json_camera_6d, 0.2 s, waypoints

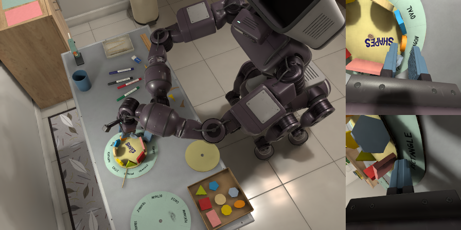R -116 107 1399, -34 89 31, 43 -15 89, 0. L -218 79 1359, -25 62 75, -43 -76 48, 22. Camera 1260, -7 -52 -85
{"right": {"position": [-0.116, 0.107, 1.399], "rotation": [-0.838, -0.434, 0.330, 0.430, -0.152, 0.890], "gripper": 0.000}, "left": {"position": [-0.218, 0.079, 1.359], "rotation": [-0.867, 0.206, -0.454, -0.433, -0.761, 0.483], "gripper": 0.022}}

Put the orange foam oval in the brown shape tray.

{"right": {"position": [-0.116, 0.109, 1.402], "rotation": [-0.841, -0.431, 0.328, 0.431, -0.167, 0.887], "gripper": 0.000}, "left": {"position": [-0.221, 0.087, 1.370], "rotation": [-0.867, 0.206, -0.453, -0.433, -0.761, 0.483], "gripper": 0.022}}
